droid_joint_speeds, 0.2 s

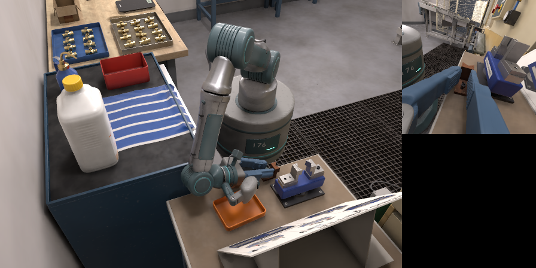R joints 37 48 102 42 96 20, 436 -98 36, -16 94 -29, 99 16 0, 18. Torso joints 104. Base. Camera 1045 -416 841, -71 12 -69, 19 98 -2

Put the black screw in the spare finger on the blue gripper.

[0.00, 0.04, 0.03, 0.00, -0.06, -0.05, 0.80, 0.000, 0.000, 0.000, 0.00]
